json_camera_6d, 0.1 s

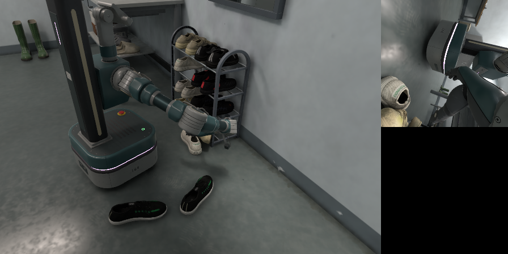R 39 21 1451, -35 -7 94, -92 20 -33, 96, tips 15 -14 122, 21 108 123, 4 108 124, -13 109 121, -28 106 101. Base. Camera 1057, 2 -82 -57
{"arm": {"position": [0.039, 0.021, 1.451], "rotation": [0.162, 0.977, 0.137, -0.924, 0.199, -0.325], "gripper": 0.096, "thumb": [0.015, -0.014, 0.122], "index": [0.021, 0.108, 0.123], "middle": [0.004, 0.108, 0.124], "ring": [-0.013, 0.109, 0.121], "little": [-0.028, 0.106, 0.101]}, "base": [0.000, 0.000, 0.000]}

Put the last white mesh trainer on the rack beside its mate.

{"arm": {"position": [0.040, 0.037, 1.458], "rotation": [0.161, 0.977, 0.138, -0.924, 0.198, -0.326], "gripper": 0.096, "thumb": [0.015, -0.015, 0.122], "index": [0.021, 0.108, 0.123], "middle": [0.004, 0.108, 0.124], "ring": [-0.013, 0.108, 0.121], "little": [-0.028, 0.107, 0.101]}, "base": [0.000, 0.000, 0.000]}
